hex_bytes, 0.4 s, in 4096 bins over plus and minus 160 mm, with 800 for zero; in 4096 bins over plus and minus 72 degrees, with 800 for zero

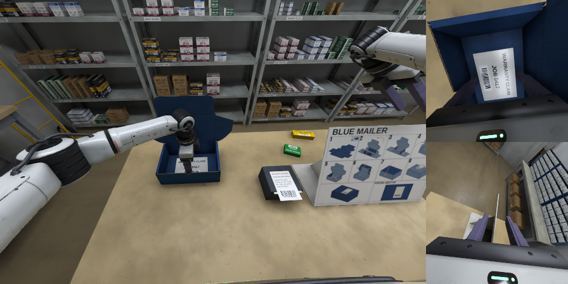R 630 241 393, 76 58 -30, 3 -50 -87, 50. L -99 541 376, 0 100 0, -6 0 100, 112. Base. Camera 558, 0 72 70, 100 0 0

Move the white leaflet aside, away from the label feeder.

7C88028318008008009B6800800781800800800113800800800
